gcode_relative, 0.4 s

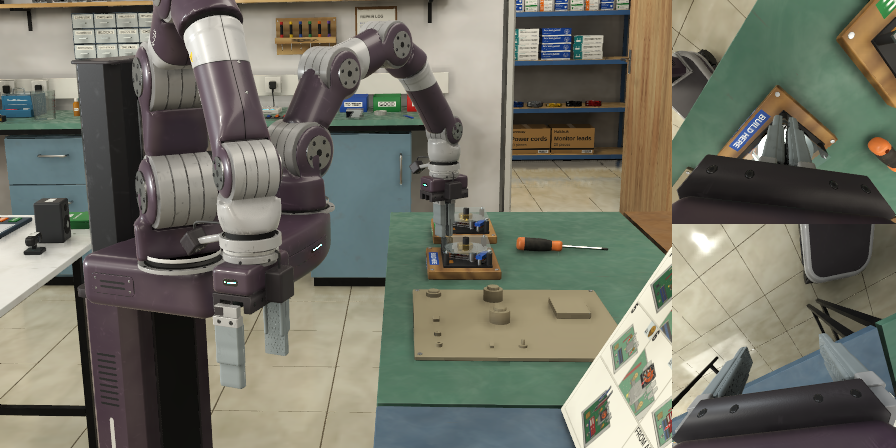R 284 -381 139, 0 0 -100, 0 100 0, 94. L 206 608 58, 0 0 -100, 63 77 0, 8. Base. Camera 770 -1222 529, -40 89 -23, 91 41 -2

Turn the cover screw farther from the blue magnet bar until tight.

T2 G91 G1 X0.0 Y0.1 Z0.0 A-0.4 B0.2 C-49.1 S0.0
